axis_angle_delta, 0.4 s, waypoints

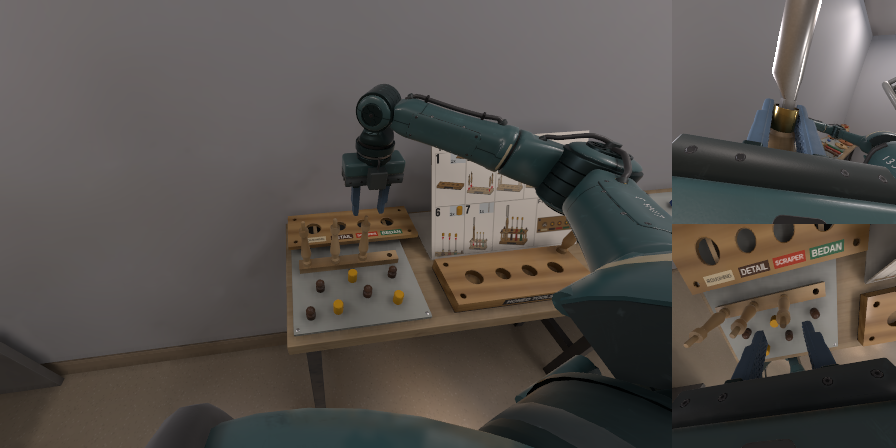R 498 -293 151, 1 0 -100, -29 -96 -1, 44. L 335 342 506, 46 -83 32, -87 -48 1, 26. Base. Head -25 42. Camera 105 -35 523, 67 -31 -67, -42 -91 0

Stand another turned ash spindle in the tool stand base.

right position: 0.1 -0.2 -6.0; rotation: 0.72 -0.46 0.52 0.1
left position: 0.0 0.0 0.1; rotation: -0.76 -0.65 0.07 0.1; gripper: 0.0
base: 0.0 0.0 0.0
